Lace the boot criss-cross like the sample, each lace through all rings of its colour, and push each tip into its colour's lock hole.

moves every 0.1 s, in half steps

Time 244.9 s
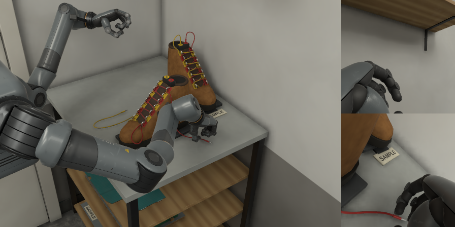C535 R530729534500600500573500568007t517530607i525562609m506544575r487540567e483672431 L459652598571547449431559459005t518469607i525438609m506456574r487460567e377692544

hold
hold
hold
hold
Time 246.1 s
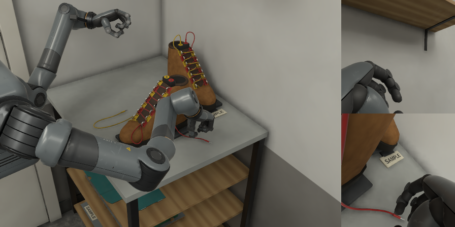C535 R525721533498600493567507574007t517530607i525562609m506544575r487540567e486668430 L459652598571547449431559459003t518468607i525440608m506456574r487460566e377692544

R435400487475464508500e529444499 Lt500498499i500502499m500500499r500500499
R429398486476462510500 Lt500501501i500499501m500500501r500500501
R421400488478462512500
R416406492480460511500 Lr500500501
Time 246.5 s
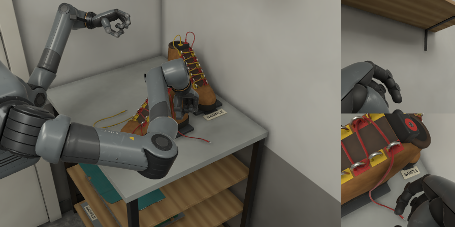C535 R510700529497597475544524587007t517530607i525562609m506544575r487540567e491658430 L459652598571547449431559459002t518467607i525440608m506456574r487459566e377692544

R407414500486460510500
R400426514490462511500
R399448533497464511500
R402472553502468510500
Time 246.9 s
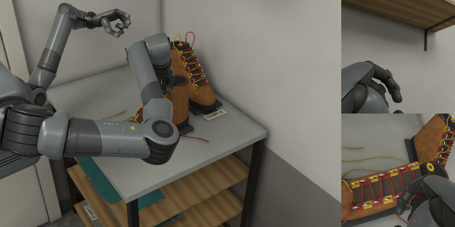C535 R489684532499595468516532593007t517530607i525562609m506544575r487540567e491652437 L459652597571547449431560459003t518468608i525440609m506456575r487459567e377692544

R409500574506472507500
R420526587508474506500
R433548588512480505500
R443564586515484504500e465524552
